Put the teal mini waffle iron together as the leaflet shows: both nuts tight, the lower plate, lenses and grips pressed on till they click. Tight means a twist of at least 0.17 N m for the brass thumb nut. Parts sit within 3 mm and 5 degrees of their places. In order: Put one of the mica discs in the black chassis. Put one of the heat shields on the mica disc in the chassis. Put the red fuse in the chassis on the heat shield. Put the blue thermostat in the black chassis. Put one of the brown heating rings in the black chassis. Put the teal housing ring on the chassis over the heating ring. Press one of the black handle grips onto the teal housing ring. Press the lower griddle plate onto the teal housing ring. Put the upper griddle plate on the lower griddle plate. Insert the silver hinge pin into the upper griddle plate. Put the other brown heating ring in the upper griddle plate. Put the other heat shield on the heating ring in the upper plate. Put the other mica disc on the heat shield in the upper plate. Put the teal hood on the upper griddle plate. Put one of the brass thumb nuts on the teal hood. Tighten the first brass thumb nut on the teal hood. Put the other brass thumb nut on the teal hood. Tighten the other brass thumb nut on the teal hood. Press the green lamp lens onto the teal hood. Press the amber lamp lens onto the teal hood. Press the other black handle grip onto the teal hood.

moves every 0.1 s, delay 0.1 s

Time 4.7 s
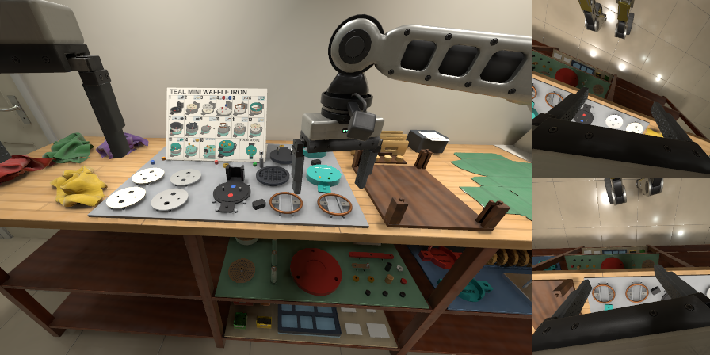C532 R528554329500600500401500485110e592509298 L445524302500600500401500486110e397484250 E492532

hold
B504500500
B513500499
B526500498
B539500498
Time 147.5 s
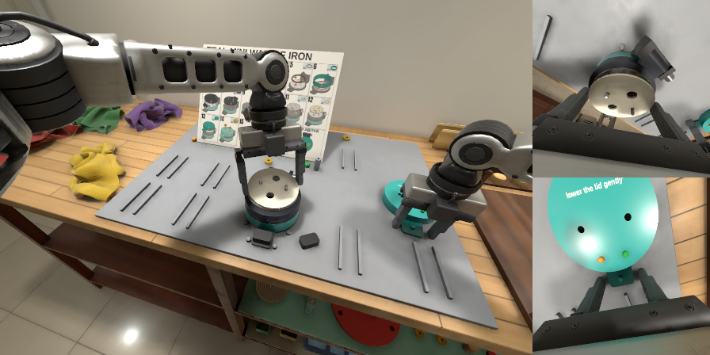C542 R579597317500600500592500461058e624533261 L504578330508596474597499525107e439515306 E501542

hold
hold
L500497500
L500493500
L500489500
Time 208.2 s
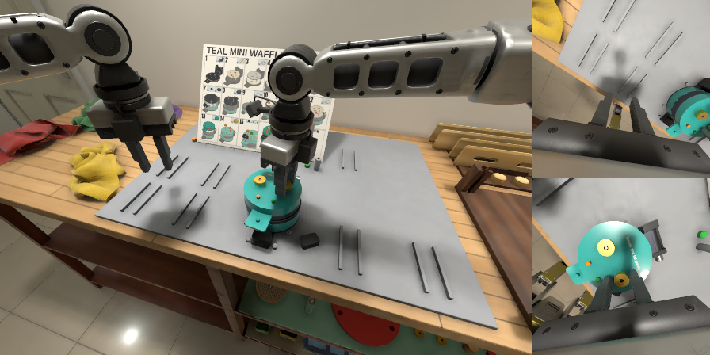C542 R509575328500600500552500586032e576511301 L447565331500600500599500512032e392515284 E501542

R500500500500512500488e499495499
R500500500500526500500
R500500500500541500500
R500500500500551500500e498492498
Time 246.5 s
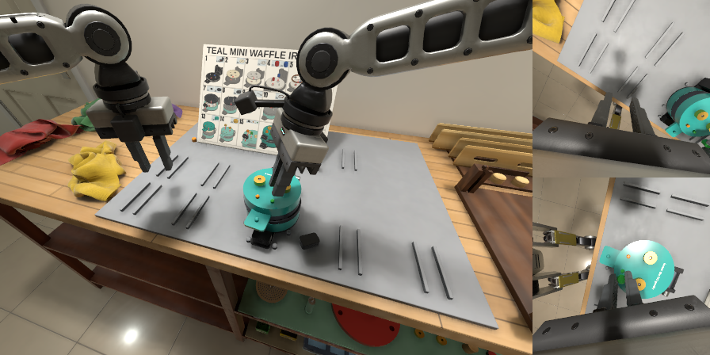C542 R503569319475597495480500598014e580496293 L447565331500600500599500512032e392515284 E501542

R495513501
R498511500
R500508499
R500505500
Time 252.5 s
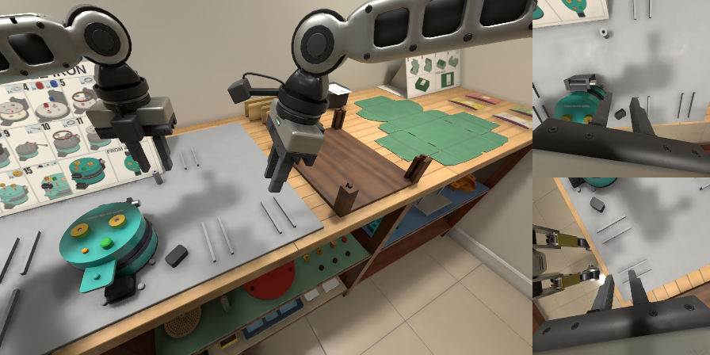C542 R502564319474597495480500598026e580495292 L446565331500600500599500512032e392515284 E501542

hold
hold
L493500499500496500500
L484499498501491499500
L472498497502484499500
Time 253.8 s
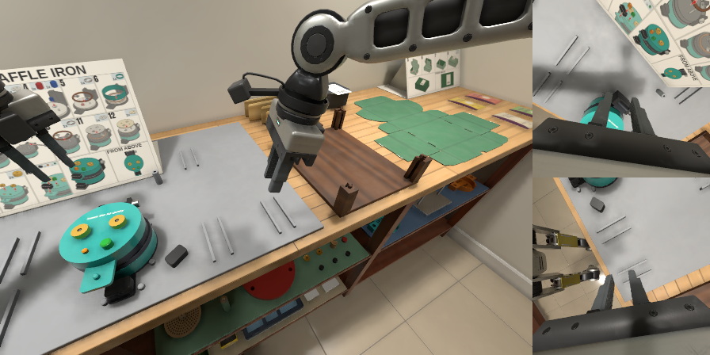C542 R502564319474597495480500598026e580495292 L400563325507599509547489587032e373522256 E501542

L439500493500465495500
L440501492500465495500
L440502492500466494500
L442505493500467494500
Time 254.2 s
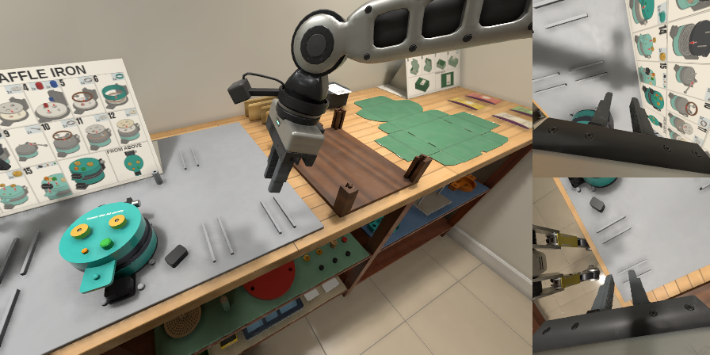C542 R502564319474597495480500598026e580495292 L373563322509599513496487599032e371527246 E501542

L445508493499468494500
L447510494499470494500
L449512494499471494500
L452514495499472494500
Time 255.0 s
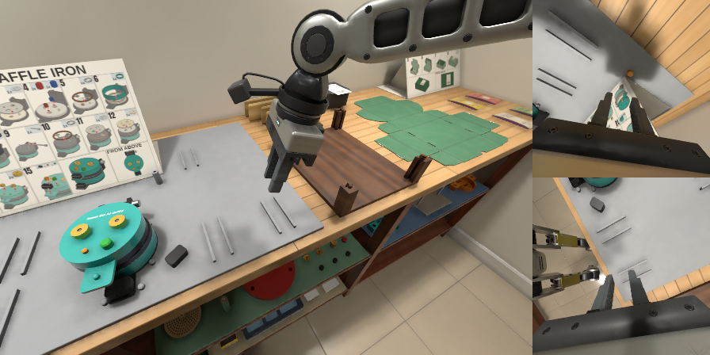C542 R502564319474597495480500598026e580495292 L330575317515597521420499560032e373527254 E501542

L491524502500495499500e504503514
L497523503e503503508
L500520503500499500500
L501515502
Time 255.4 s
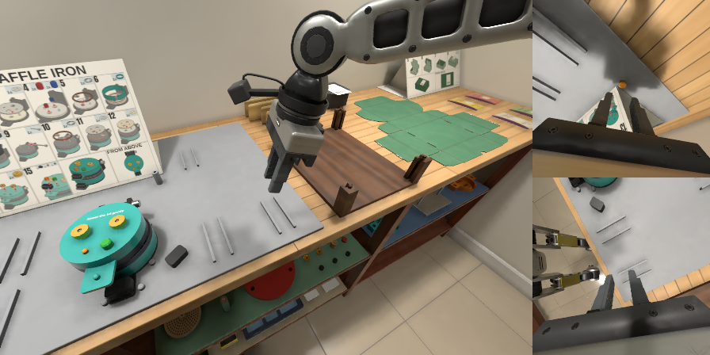C542 R502564319474597495480500598026e580495292 L328584317515597522417500556032e374529258 E501542

L501509501
L501504501
hold
L500500500
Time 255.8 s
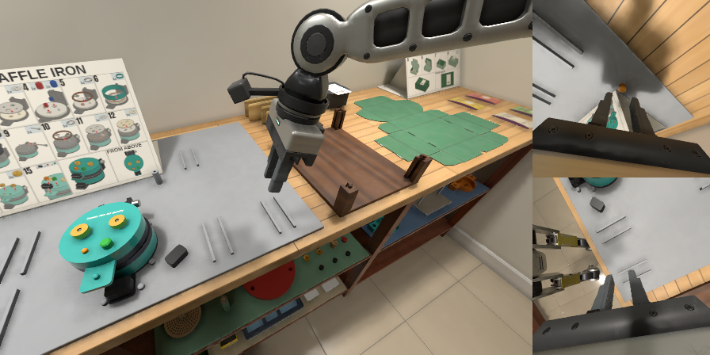C542 R502564319474597495480500598026e580495292 L328587318515597521417500556032e374530258 E501542

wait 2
L500503500
L500506500
L500511501500500501500
L501514501
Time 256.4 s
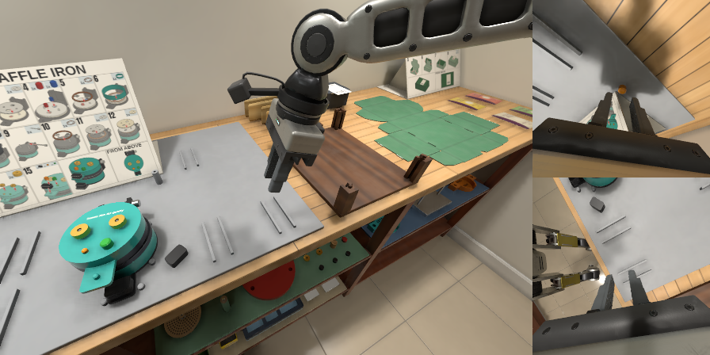C542 R502564319474597495480500598026e580495292 L328590318514597522417500556032e374531258 E501542

L501514501
L501513501
L501509501
L500505501
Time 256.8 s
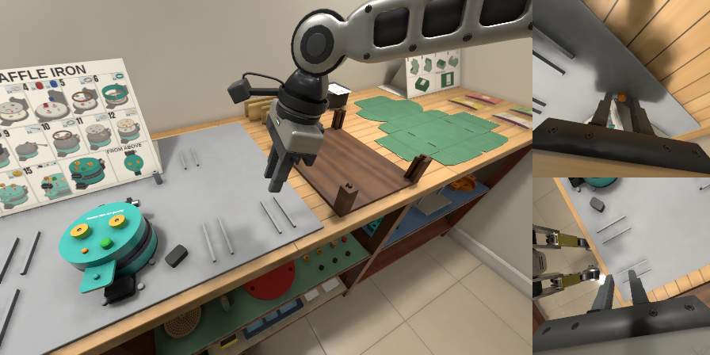C542 R502564319474597495480500598026e580495292 L329595318514597522417500556032e374532258 E501542

hold
hold
hold
L500500500500500500468
hold
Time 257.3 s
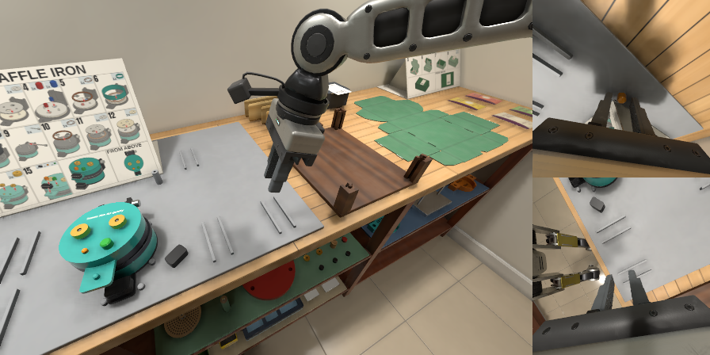C542 R502564319474597495480500598026e580495292 L328595318514597522417500556032e374533259 E501542

hold
L500500500
L500498500
L500495500
L500489500
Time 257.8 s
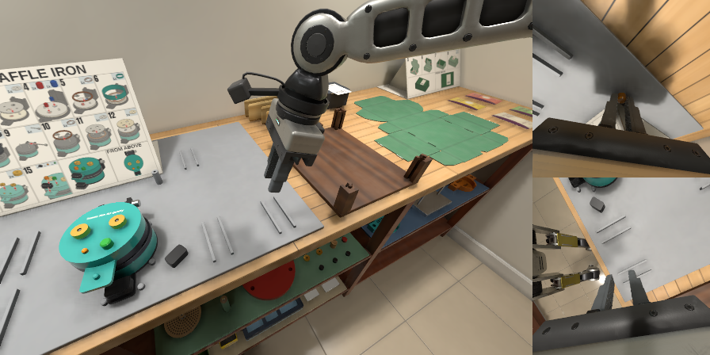C542 R502564319474597495480500598026e580495292 L328595318514597521417500556014e374533259 E501542

L501484500
L506479501
L513477504
L523477507
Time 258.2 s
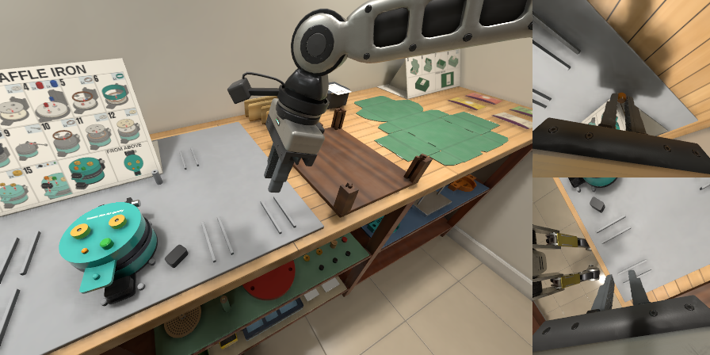C542 R502564319474597495480500598026e580495292 L329589319514597522417499556014e373530256 E501542

L533478510
L541480512
L547482513
L550484515
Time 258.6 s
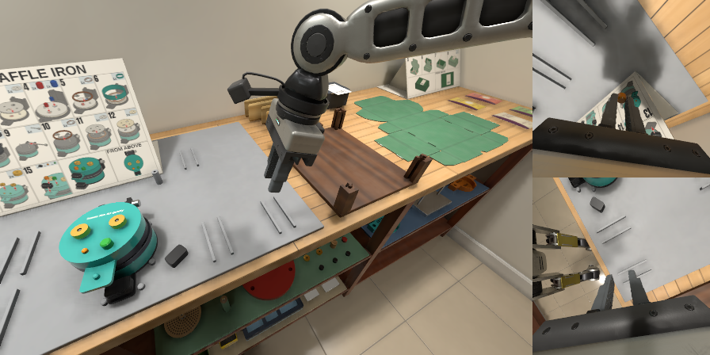C542 R502564319474597495480500598026e580495292 L342579323513597522417499556014e371529248 E501542

L551485515
L552486515
L552487515
L551488515e503493512
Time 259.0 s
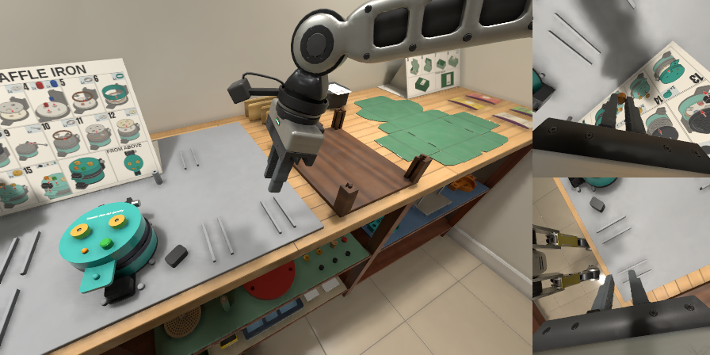C542 R502564319474597495480500598026e580495292 L367572330513597522417499556014e371528248 E501542

L550489515e504492514
L550490515e505490516
L548491514e505492517
L546492514
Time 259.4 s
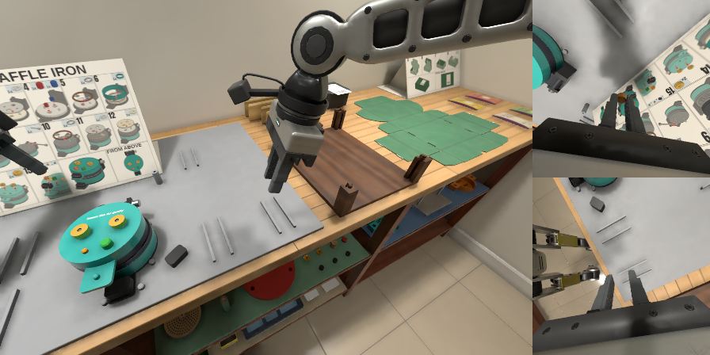C542 R502564319475597495480500598026e580494292 L389567336513597522417499556014e373524254 E501542

L545494513
L542495512
L536495510
L527497508
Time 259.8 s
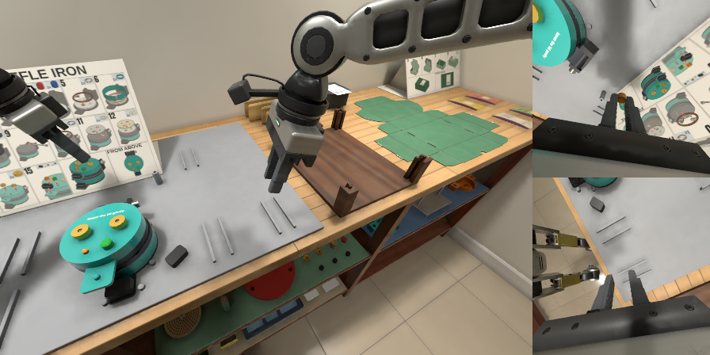C542 R502565319474597495480500598026e580495292 L408565341514597521417499556014e376522263 E501542

L518498506
L510499503
L504499501
hold
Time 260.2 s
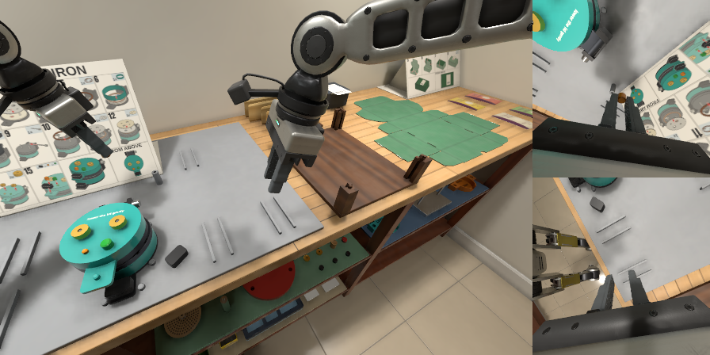C542 R502564319474597495480500598026e580495292 L415564343514597521417499556014e378521266 E501542

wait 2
B500500501
B500500508
B500500520
R499500500 B500500534
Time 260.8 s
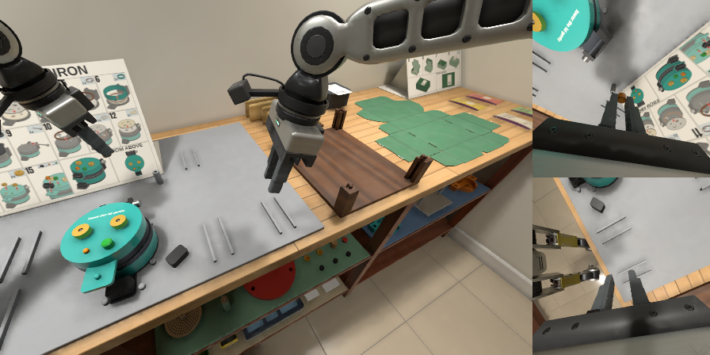C542 R502564319474597495480500598026e579495293 L414564344514597521417499556014e377521265 E501542

B500500547
L499500499 B500500558
R499500500 L499500499 B500500566
B500500571
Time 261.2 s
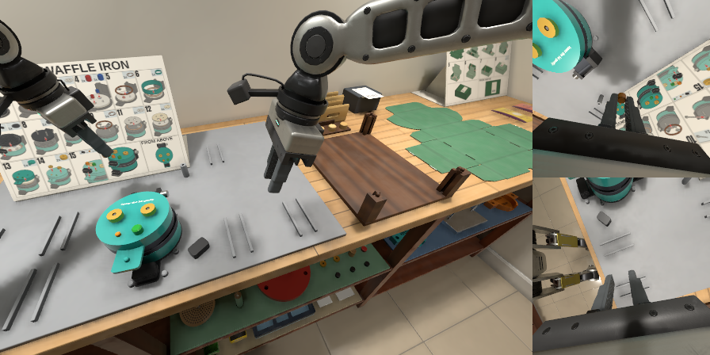C542 R502564319474597495480500598026e577495294 L414564343514597522417499556014e377521263 E501542

L499500500 B500500574
B500500574
B500500570
B500500563
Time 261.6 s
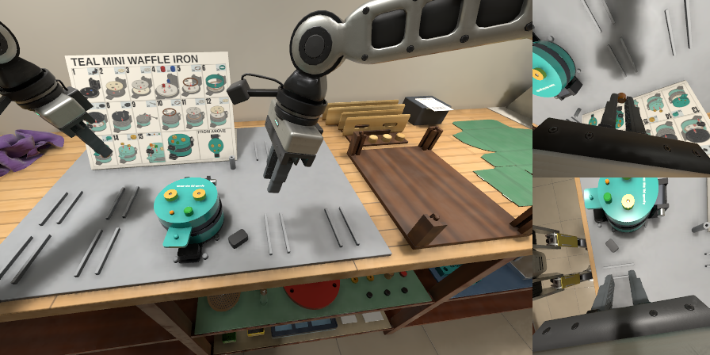C542 R502564319475597495480500598026e578495294 L414564343514597522417500556014e377521263 E501542

L501500500 B500500555
B500500544
B500500530
R501500500 L501500501 B500500516
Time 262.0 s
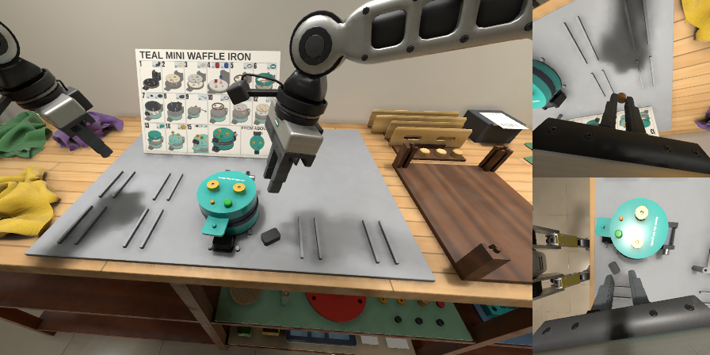C542 R502564319475597495480500598026e579495292 L414564343514597522417500556014e378521266 E501542

R502500500 L502500501
hold
hold
hold
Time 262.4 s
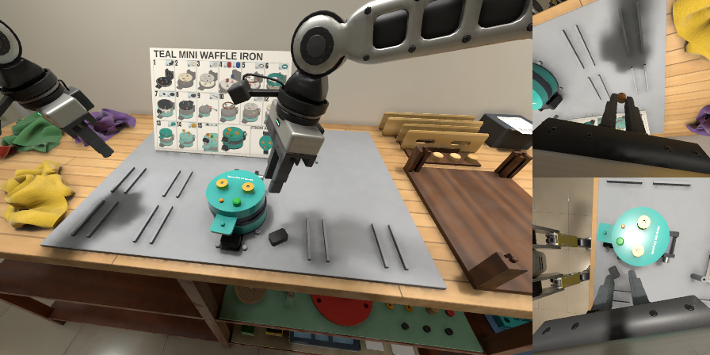C542 R502564319474597495480500598026e580495292 L415564344514597522417499556014e378521266 E501542

hold
R500501499502496500528 L506499498500502500500
R501502498504491500500 L515498495500504500500
R502504497506484499500 L526496490500508501500
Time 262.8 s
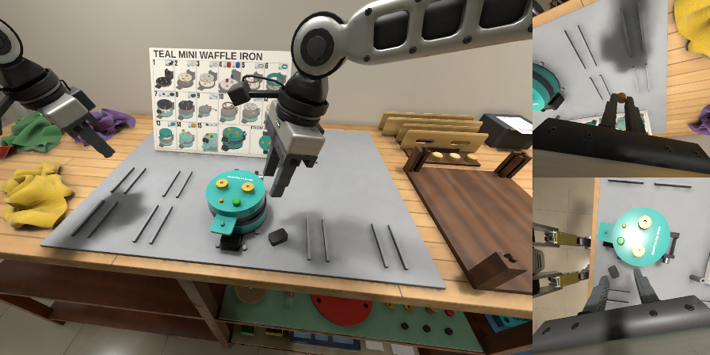C542 R502565319475597496474497597054e580495292 L417564343515597521419499558014e378521267 E501542

R502506497509478498500 L537496486499511501500
R502508495512472498500 L547495482499514500500
R503509494513467497500e502502500 L553496480499516500500
R503510494513465496500e501501500 L555498479499517500500e512491517
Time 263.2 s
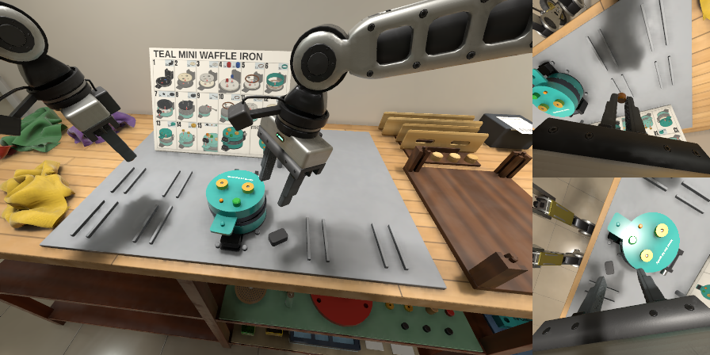C542 R503568317479598503438484577054e581496293 L436562335517597517432499573014e381519271 E501542

R503510494513465495500e500501501 L555499479500517499500e514490519
R503510494513465495500e500502501 L553500480500516499500
R503510494512465494500e500502501 L552502480500515499500
R503511494512465493500e498502501 L548505482500514499500
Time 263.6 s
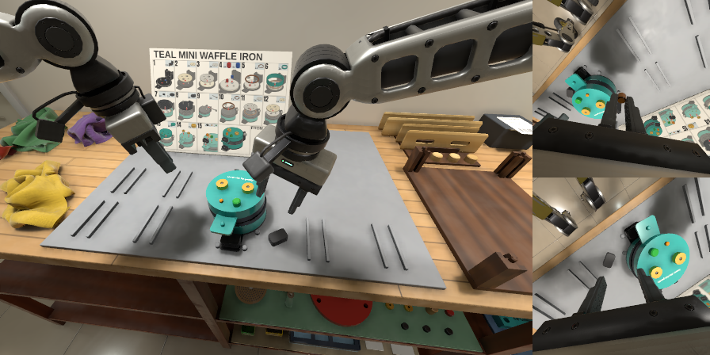C542 R505573314483598511407480531054e581497293 L460562326521597512452499587014e388516280 E501542

R502511494512465492500e497501502 L544507484500513499500
R502511494511465491500e496500502 L535508487500511499500
R503512494510467491500e495500502 L526508490500508499500
R502514495508473492500 L515508494500505499500
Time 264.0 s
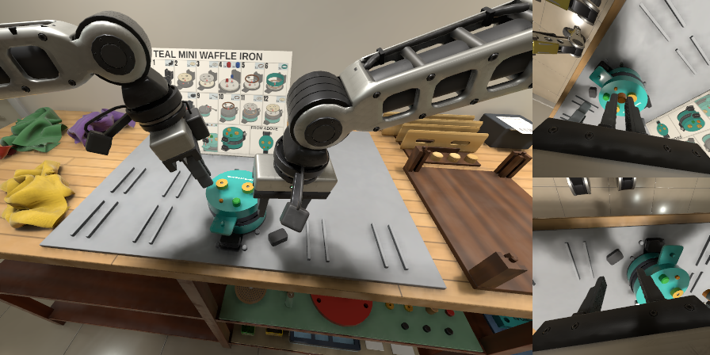C542 R506577312487597520403491478054e580497294 L475565321524597509466500594014e396515288 E501542

R501517497506479494500 L507506497
R500518499503487496500
R500517501502493498500 L500501500
R500513501501497499500
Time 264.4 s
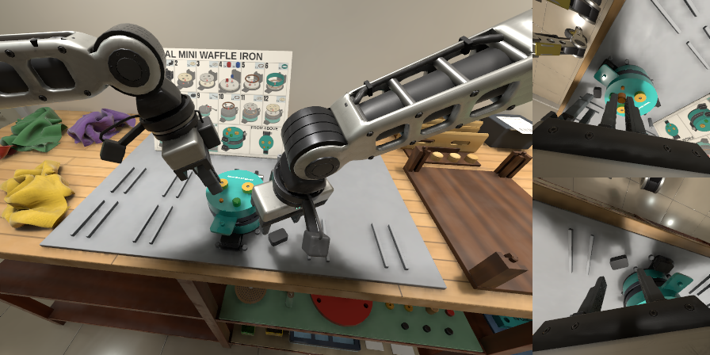C542 R506585311488597523410500457054e577500296 L477567320524597508468500595014e396516289 E501542

R499509500
hold
hold
hold
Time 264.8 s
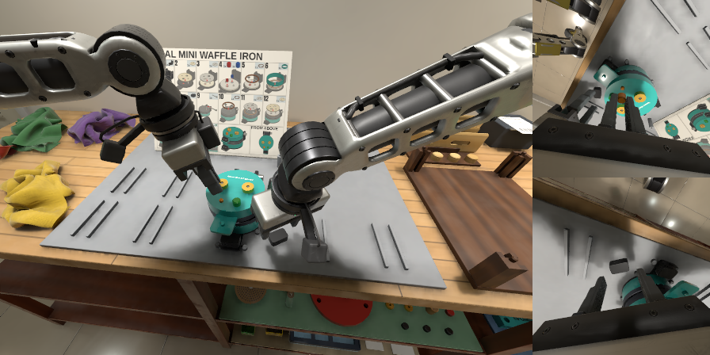C542 R506587311489597523410500456054e576501297 L477567320524597508468500595014e396516289 E501542

R501503501 L501504501
R501506502500501500500 L502509502
R501511502 L503514502
R500514502 L503515502
R500515501e495506504 L501513501
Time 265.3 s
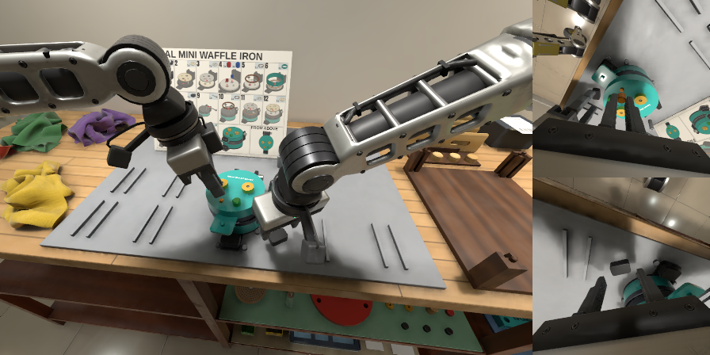C542 R506590312489597523410500457054e576504298 L478571320524597508468500595014e397518290 E501542

R500513501 L500510500
R499508501 L500507499
R500505501 L500505500
hold
